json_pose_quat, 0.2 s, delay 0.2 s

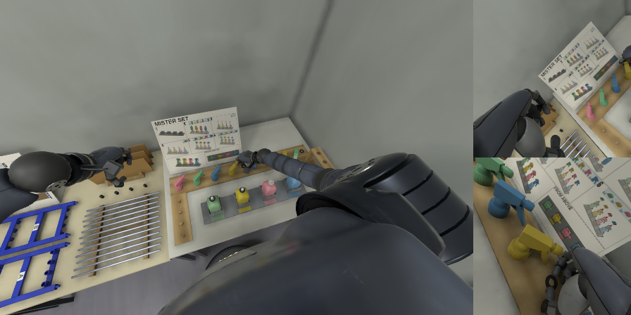R 509 -327 4, 1 0 -100, 96 27 1, 10, tips 17 28 107, 18 64 108, 7 44 69, -10 40 62, -21 40 56. L 499 120 373, 0 0 -100, -88 48 0, 24, tips 16 -20 106, 17 -74 107, 6 -44 74, -10 -40 66, -21 -39 59. Base. Head -31 56. Camera 110 -36 829, 48 -29 -83, -52 -85 0
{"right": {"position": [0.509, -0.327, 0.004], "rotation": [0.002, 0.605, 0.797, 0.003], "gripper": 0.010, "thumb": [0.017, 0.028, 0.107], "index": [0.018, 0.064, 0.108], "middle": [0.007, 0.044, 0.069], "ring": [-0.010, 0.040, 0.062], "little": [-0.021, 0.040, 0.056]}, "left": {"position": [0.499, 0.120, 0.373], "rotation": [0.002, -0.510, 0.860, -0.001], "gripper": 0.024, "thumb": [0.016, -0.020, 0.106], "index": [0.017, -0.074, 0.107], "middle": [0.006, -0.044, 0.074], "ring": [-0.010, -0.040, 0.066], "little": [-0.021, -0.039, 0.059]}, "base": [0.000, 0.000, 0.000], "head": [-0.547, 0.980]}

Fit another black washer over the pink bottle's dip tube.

{"right": {"position": [0.507, -0.327, 0.019], "rotation": [0.000, 0.606, 0.795, 0.002], "gripper": 0.000, "thumb": [0.018, 0.032, 0.105], "index": [0.019, 0.059, 0.106], "middle": [0.007, 0.044, 0.065], "ring": [-0.010, 0.040, 0.058], "little": [-0.020, 0.041, 0.054]}, "left": {"position": [0.500, 0.120, 0.373], "middle": [0.006, -0.044, 0.073], "ring": [-0.010, -0.040, 0.065]}}
